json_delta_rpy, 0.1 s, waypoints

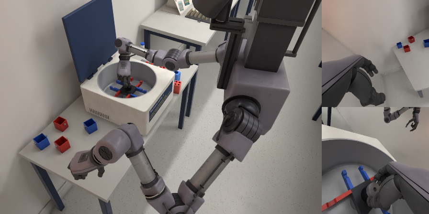R 596 -327 172, 0 0 -100, -22 97 0, 35, tips 15 20 125, 23 70 126, 5 70 126, -11 40 66, -27 38 59. L 505 401 399, 0 0 -100, -100 0 0, 55, tips 15 -12 124, 24 -82 125, 5 -82 125, -11 -40 66, -27 -37 59. Base. Camera 213 812 1183, 11 -69 -71, -98 -19 4

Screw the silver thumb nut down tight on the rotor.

{"right": {"position": {"x": -0.5, "y": -0.2, "z": -0.4}, "rotation": {"roll": -0.1, "pitch": -0.1, "yaw": -26.3}, "grip": 0.21, "thumb": {"thumb_x": -0.1, "thumb_y": 9.8, "thumb_z": -1.1}, "index": {"index_x": 0.0, "index_y": -4.4, "index_z": -0.8}, "middle": {"middle_x": 0.0, "middle_y": -3.4, "middle_z": -1.0}, "ring": {"ring_x": 0.0, "ring_y": 0.0, "ring_z": -2.0}, "little": {"little_x": 0.0, "little_y": 0.0, "little_z": -2.0}}, "left": {"position": {"x": -0.4, "y": -0.9, "z": -1.0}, "rotation": {"roll": -0.2, "pitch": -0.1, "yaw": -0.5}, "thumb": {"thumb_x": -0.8, "thumb_y": 0.0, "thumb_z": 0.0}, "index": {"index_x": -0.1, "index_y": -0.4, "index_z": 0.0}, "middle": {"middle_x": 0.0, "middle_y": 0.2, "middle_z": 0.0}, "ring": {"ring_x": -0.1, "ring_y": 0.0, "ring_z": 0.1}, "little": {"little_x": -0.3, "little_y": 0.1, "little_z": 0.1}}, "base": {"forward": -0.1, "left": 0.2, "turn_left": 0.0}}
